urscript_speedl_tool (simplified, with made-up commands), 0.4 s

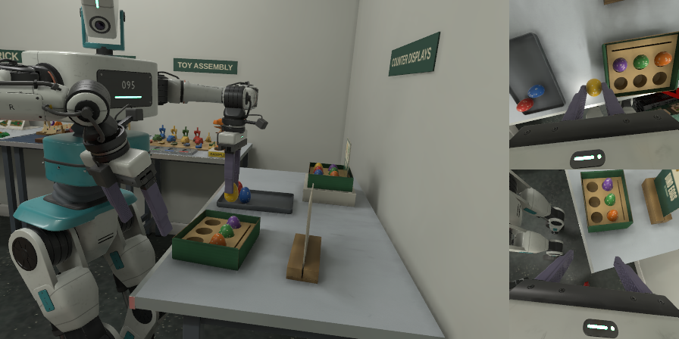R -204 279 663, 21 91 36, 87 0 -50, 100. L -51 300 1001, 0 100 1, -25 1 -97, 38. Base. Camera 1200, 1 24 97, 100 -5 0

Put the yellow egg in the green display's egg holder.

right: speedl(in_tool([0.000, 0.000, 0.000, 0.00, 0.00, 0.00]), a=5)
right: rq_move(56)
left: speedl(in_tool([-0.052, 0.181, 0.021, 0.00, 0.00, 0.00]), a=5)
left: rq_move(185)
set_base([0.000, 0.000, 0.000])
